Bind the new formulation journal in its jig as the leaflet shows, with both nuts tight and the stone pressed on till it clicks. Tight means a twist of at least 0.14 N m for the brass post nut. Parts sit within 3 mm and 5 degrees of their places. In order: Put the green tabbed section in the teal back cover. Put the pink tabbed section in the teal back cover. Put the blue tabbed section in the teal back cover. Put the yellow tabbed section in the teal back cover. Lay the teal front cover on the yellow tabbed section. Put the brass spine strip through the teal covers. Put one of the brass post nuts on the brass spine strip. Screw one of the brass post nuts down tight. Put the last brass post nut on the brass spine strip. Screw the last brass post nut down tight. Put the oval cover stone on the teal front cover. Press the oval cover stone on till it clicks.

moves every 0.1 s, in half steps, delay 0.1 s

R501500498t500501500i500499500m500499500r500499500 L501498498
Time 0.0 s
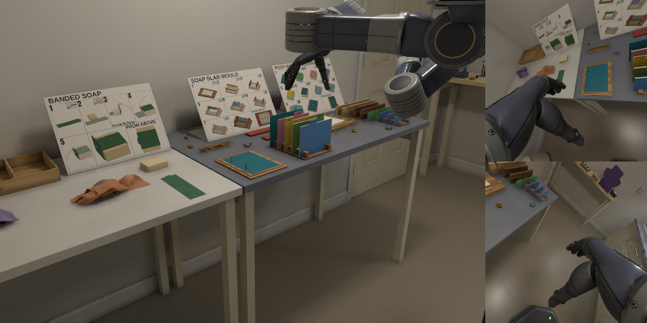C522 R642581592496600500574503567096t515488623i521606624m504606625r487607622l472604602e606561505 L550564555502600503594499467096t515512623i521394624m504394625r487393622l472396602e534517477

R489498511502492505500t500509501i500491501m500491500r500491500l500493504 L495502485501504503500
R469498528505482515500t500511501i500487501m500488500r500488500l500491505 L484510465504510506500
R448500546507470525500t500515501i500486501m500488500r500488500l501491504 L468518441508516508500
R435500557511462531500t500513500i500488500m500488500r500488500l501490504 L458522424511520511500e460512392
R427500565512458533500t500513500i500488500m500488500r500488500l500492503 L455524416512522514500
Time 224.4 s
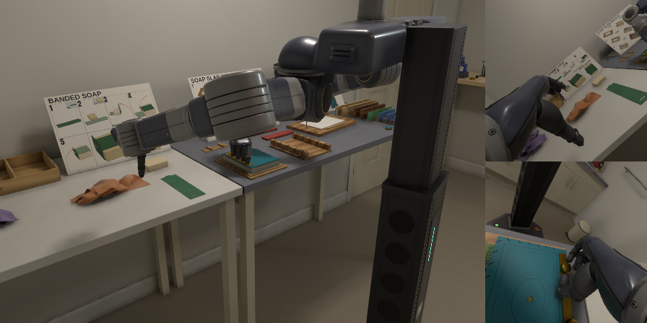C522 R500638580501600495528495404014t517526606i517568608m507544574r490540566l478540559e562576597 L430591486481584551529555421096t515512623i521394624m504394625r487393622l472396602e497537388

R504498500500426500500
R504500500503458499500
R504500502503486499500
hold
hold
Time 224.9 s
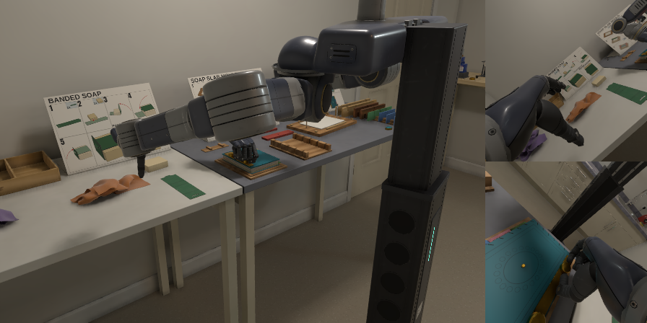C522 R500638580504600496573495432014t517526606i517568608m507544574r490540566l478540559e549571590 L430591485481584551529555421096t515512623i521394624m504394625r487393622l472396602e498537388

Rt501504500i501496500
Rt501505500i501495500
Ri501495500
Ri500495500
Rt500499499i500499499
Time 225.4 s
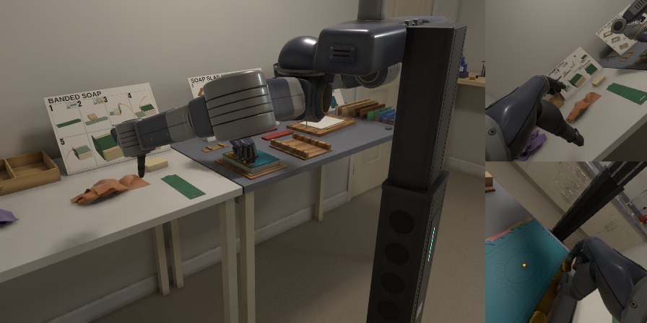C522 R500638580504600497573495432009t517530607i518563608m507544574r490540566l478540559e548571590 L430591486481584551529555421096t515512623i521394624m504394625r487393622l472396602e497537388

Rt500501499i500497498m500500498r500500498l501500499
Rt500504498i501495497m500500497r500500497l501500497
Rm500500497
R504498502500504500500t500506498i501493498m500500497r500500497
R504498502500530500500t501505498m500500497r500500497l501500498
R502498501499562502500m500500497l501501498e545512532
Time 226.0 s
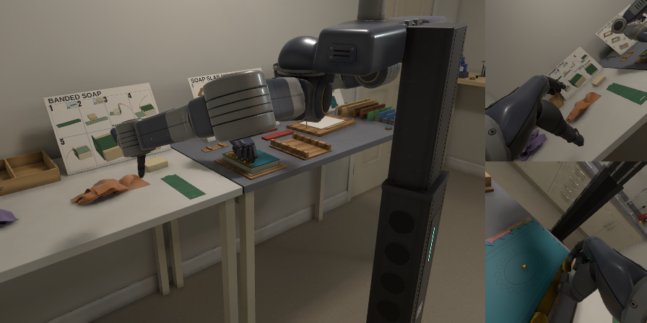C522 R500638580504600497570495429007t517530606i518562608m507544570r490540562l479540556e549571590 L430591486481584551529555421096t515512623i521394624m504394625r487393622l472396602e497537388

R504500502499584502500i501493497m500500497r500500497l500501498
R504500502500596500500m500500497l500500498
R504500502500602500500m500500497r500501497l500500498e606538538
R504500502499604502500
R504500500499602502500t500505498m500500497l500501498e613538515
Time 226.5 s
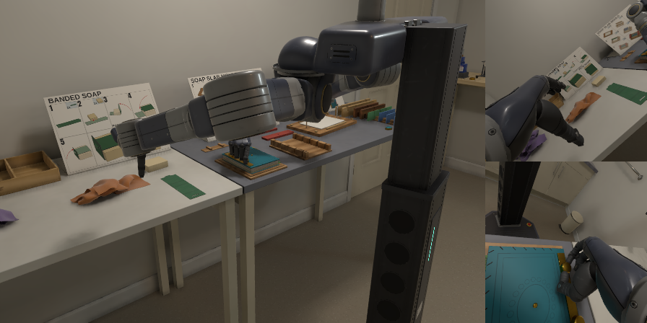C522 R500638581500600496492496400007t518531606i518562608m507544565r491540558l479540553e570578600 L430591486481584551529555421096t515512623i521394624m504394625r487393622l472396602e498537388

R504500500499598502500
R504500500500592500500m500501498r499501499
R504500500500588500500e581520493
R504500500499586502500
R504500500499582502500r500501499l500501499
